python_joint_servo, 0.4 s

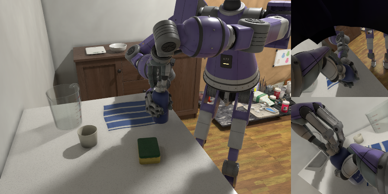R joints 45 52 -51 128 -13 -49 146, 508 -95 95, 55 76 -34, 81 -59 -1, 19, tips 15 27 122, 20 64 123, 3 58 124, -12 71 120. L joints 114 -6 -84 40 124 -95 -88, 491 -119 169, 0 0 -100, 74 68 0, 27, tips 15 -26 124, 22 -67 126, 4 -68 125, -12 -61 122. Torso joints 467. Camera 1200 234 522, -77 -45 -44, -50 87 -3
right.servo_j([0.781, 0.915, -0.897, 2.240, -0.232, -0.862, 2.546])
right.gripper.move(0.019)
right.move_thumb(0.015, 0.027, 0.122)
right.move_index(0.020, 0.064, 0.123)
right.move_middle(0.003, 0.058, 0.124)
right.move_ring(-0.012, 0.071, 0.120)
left.servo_j([1.984, -0.113, -1.469, 0.696, 2.170, -1.656, -1.532])
left.gripper.move(0.027)
left.move_thumb(0.015, -0.026, 0.124)
left.move_index(0.022, -0.067, 0.126)
left.move_middle(0.004, -0.068, 0.125)
left.move_ring(-0.012, -0.061, 0.122)
torso.move(0.467)

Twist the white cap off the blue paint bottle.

right.servo_j([0.782, 0.916, -0.898, 2.242, -0.230, -0.866, 2.544])
right.gripper.move(0.004)
right.move_thumb(0.020, 0.061, 0.110)
right.move_index(0.020, 0.050, 0.120)
right.move_middle(0.004, 0.046, 0.118)
right.move_ring(-0.012, 0.066, 0.119)
left.servo_j([1.970, 0.023, -1.462, 0.948, 2.137, -1.454, -1.236])
left.gripper.move(0.011)
left.move_thumb(0.018, -0.053, 0.115)
left.move_index(0.021, -0.048, 0.119)
left.move_middle(0.004, -0.057, 0.122)
